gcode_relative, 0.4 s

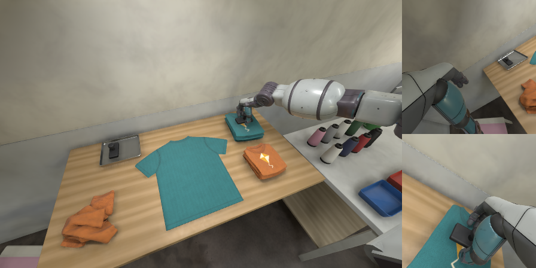R 780 -511 85, -1 0 -100, 100 -10 -1, 64, tips 21 16 153, 30 100 154, 6 100 155. L 466 555 414, 0 0 -100, -100 0 0, 119, tips 21 13 152, 30 -130 154, 6 -130 154. Base. Head -20 45. Camera 188 -28 674, 66 -24 -71, -34 -94 0

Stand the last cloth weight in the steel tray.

T1 G91 G1 X0.2 Y0.3 Z-1.0 A0.0 B0.0 C0.0 S64.3
